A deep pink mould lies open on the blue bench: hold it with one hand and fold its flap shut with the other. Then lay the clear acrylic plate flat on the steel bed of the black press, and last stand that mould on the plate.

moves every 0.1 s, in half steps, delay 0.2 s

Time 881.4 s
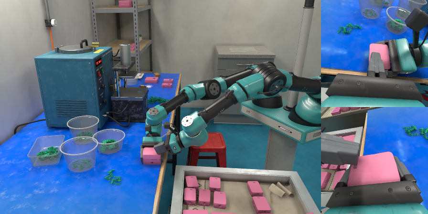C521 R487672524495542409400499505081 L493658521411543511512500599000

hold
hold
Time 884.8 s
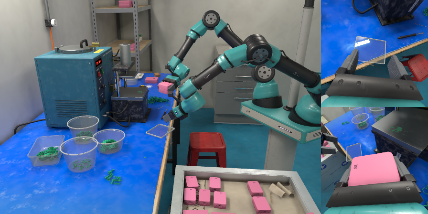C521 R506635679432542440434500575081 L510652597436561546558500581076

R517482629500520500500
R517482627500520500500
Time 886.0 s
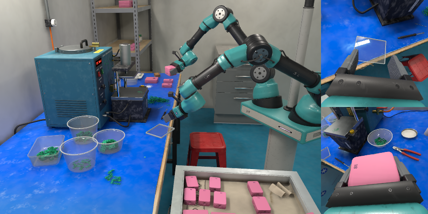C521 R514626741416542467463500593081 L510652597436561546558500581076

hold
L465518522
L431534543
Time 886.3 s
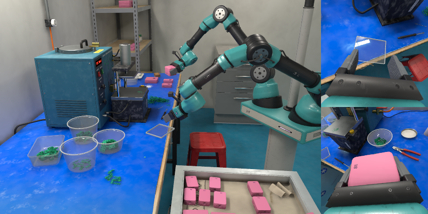C521 R514626741416542467463500593081 L509652597436561546558500581076

L417544554
L417540550500498500500
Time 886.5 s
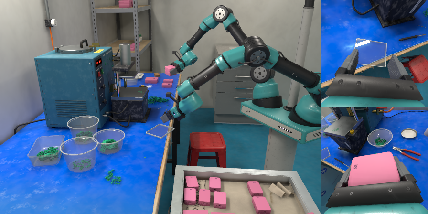C521 R514626741416542467463500593081 L503655602436562546558500581076

L421540549
L427540545
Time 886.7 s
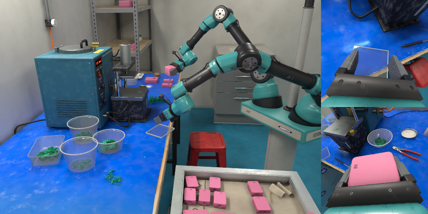C521 R514626741416542467463500593081 L492661608436562546558500581076

L448544534500498502500
L473542516
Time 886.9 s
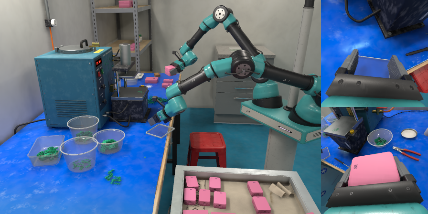C521 R514626741416542467463500593081 L485664612436562546558500581076

L496532498500496500500
L513522485500492500500
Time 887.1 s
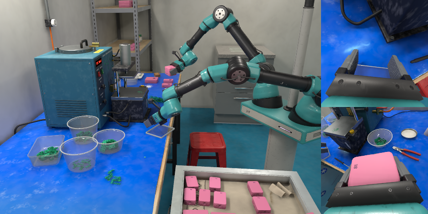C521 R514626741416542467463500593081 L482670614435562545557500582076

L524510472500482502500
L530506466500476500500
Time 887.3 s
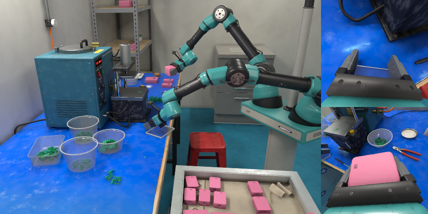C521 R514626741416542467463500593081 L483671612434561544555500583076

L522506474500482498500
hold
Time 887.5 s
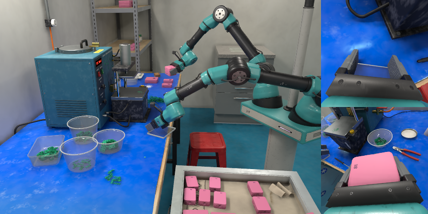C521 R514626741416542467463500593081 L486671609430561537548500588076

hold
hold
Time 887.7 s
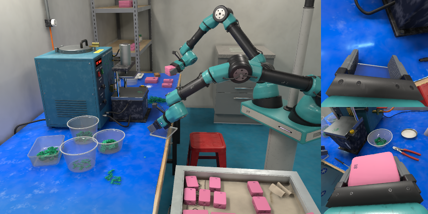C521 R514626741416542467463500593081 L487671608429561535545501589076

L498484502500500498497
L496462502500500498494
L494446504
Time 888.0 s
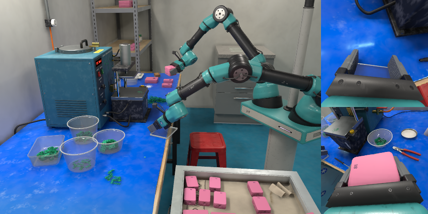C521 R514626741416542467463500593081 L487670608430562535545500589076

L498454500
L519472483488502501500
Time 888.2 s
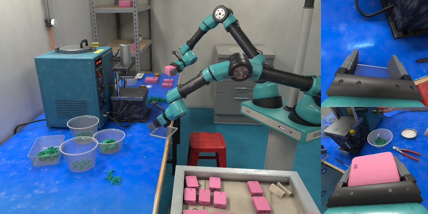C521 R514626741416542467463500593081 L487666608430562535545500589076

L545490459476504504495
L568486441468508506500
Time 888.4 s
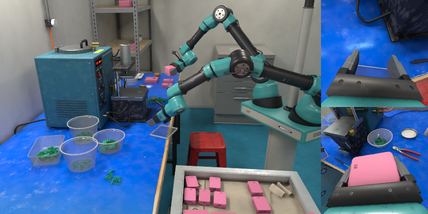C521 R514626741416542467463500593081 L487661607430562535545501589070

L580476432466510508495
L567476447472508506500
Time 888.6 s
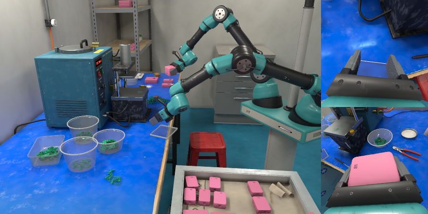C521 R514626741416542467463500593081 L493660602429564529547511588065

L550484463480506505495
L538488473484506505500
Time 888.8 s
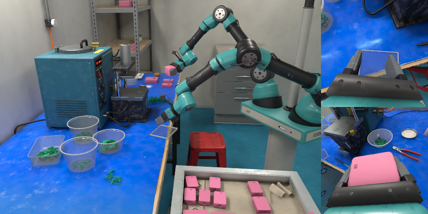C521 R514626741416542466463500593081 L502657595428566524549523584060

L538486473486506505495
L542486471484506505500
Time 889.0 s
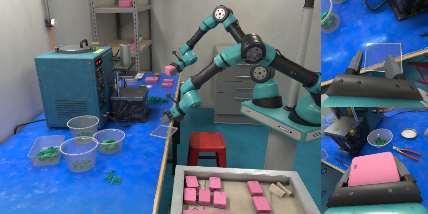C521 R514626741416542467463500593081 L506655592428566521551530581055

L568486463475512510495
L595486453463520515500
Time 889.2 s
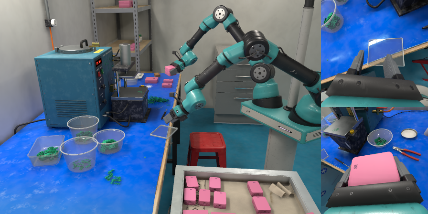C521 R514626741416542467463500593081 L510654589427565519552535578050

L605486459459526519495
L600488467457530523500
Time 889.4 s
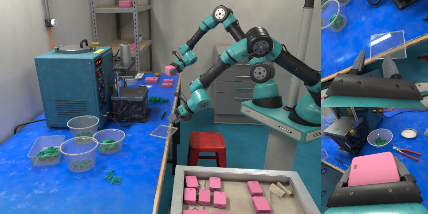C521 R514626741416542467463500593081 L522651583424564515555550567045

L579486483458534529494
L554488498462534535500
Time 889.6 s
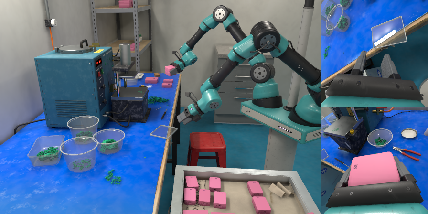C521 R514626741416542466463500593081 L531650581422561514557560555040

L525490514469532538500
L502490526473532544500
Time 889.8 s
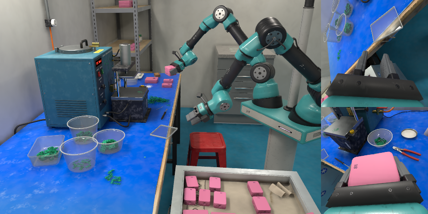C521 R514626741416542467463500593081 L539649579417554516555574537034

L480492535477532550500
L467500544481528549500
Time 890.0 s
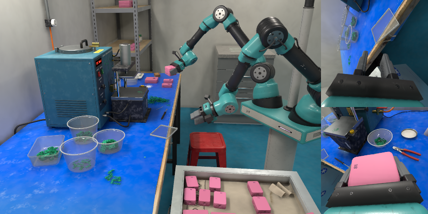C521 R514626741416542467463500593081 L540647582412543521547586522034

L468534558487526545500
L474564566491526539500
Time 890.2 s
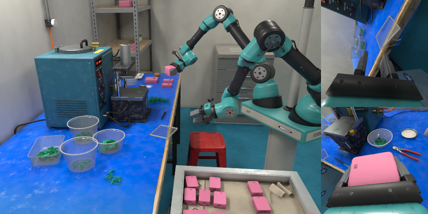C521 R514626741416542467463500593081 L538647586408528529532594509034

L482556555494520534500
L485532539498514528500
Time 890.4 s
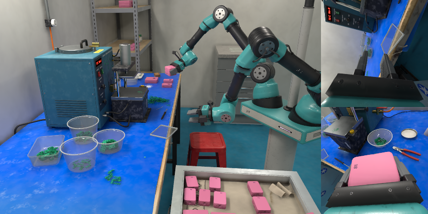C521 R514626741416542467463500593081 L534653594409512539514599501034

L491514521501508516500
hold
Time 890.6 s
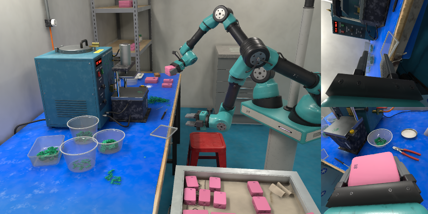C521 R514626741416542467463500593081 L533657598410504543504600500034

hold
hold
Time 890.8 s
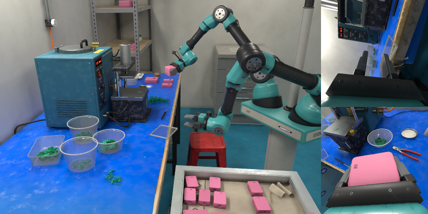C521 R514626741416542467463500593081 L532657600411500545500600500034

hold
L486528507
L475556514
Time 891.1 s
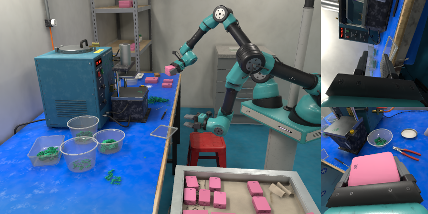C521 R514626741416542467463500593081 L532658600411500545500600500034

L471568516
L473562514
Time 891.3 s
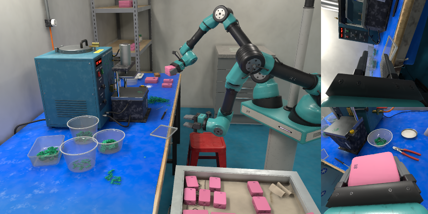C521 R514626741416542467463500593081 L530662601411500545500600500034

L471550516500502500500
L471532516
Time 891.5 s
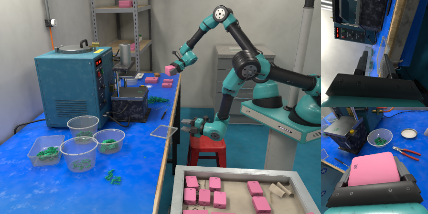C521 R514626741416542467463500593081 L526671603411500545500600500034

L469516518
L469504518
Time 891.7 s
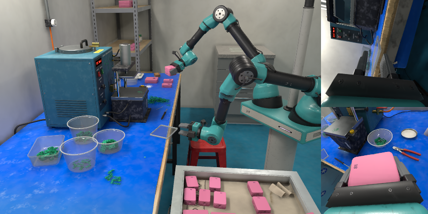C521 R514626741416542467463500593081 L523674604411500546500600501034

L469500516
L471500516
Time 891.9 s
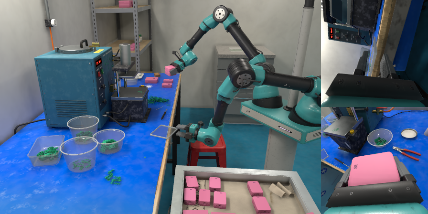C521 R514626741416542467463500593081 L519675607411500546500600500034

L483500509
hold
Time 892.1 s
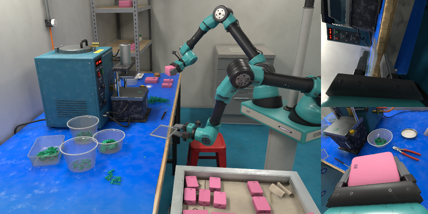C521 R514626741416542467463500593081 L516675609411500546500600500034

hold
L500498500500500500466
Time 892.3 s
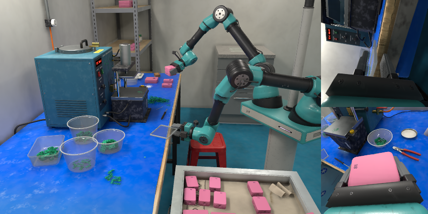C521 R514626741416542467463500593081 L515675609411500546500600500034

hold
hold
hold
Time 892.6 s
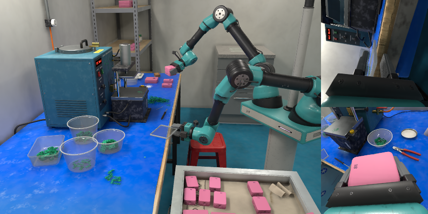C521 R514626741416542467463500593081 L515675609411500546500600500029

hold
hold
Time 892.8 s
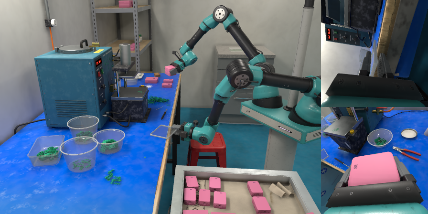C521 R514626741416542467463500593081 L515675609411500546500600500011

hold
hold
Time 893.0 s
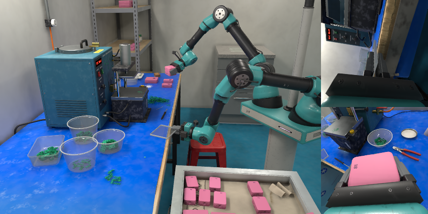C521 R514626741416542467463500593081 L515675609411500546500600500008

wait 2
L500464500
L498426502
L497412510498498500500
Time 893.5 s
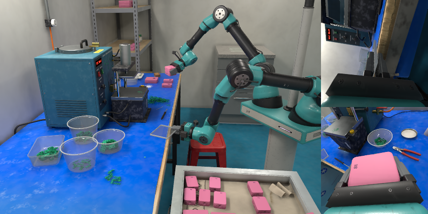C521 R514626741416542467463500593081 L515675609411500546500600500008

L495420520498496500500
L491426543500494502500
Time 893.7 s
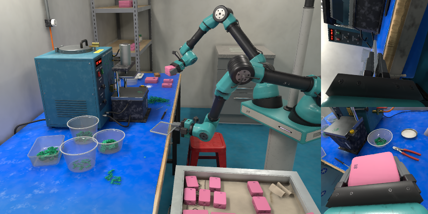C521 R514626741416542467463500593081 L515665609411500546500600500008

L486436563500490502500
L483444581500486500500
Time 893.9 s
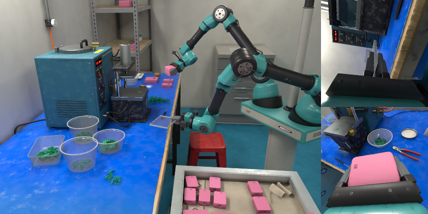C521 R514626741416542467463500593081 L514654614410500543500600500008

L482446593500484500500
L481448598500484502500
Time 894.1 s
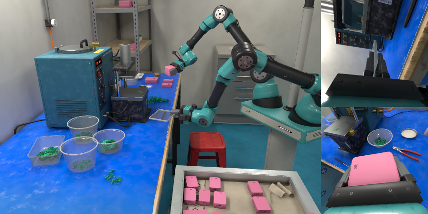C521 R514626741416542467463500593081 L512650620408500540500600500008

L479450602500484502500
L481450600500484500500
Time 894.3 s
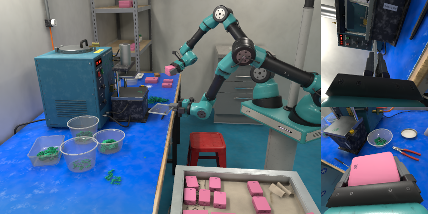C521 R514626741416542467463500593081 L510643633406500533500600500008

L481450600500484500500
L481450598500484500500
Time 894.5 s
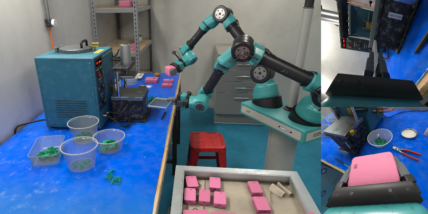C521 R514626741416542467463500593081 L508639641404500528500600500008

L483450597498486500500
L483448597498486500500
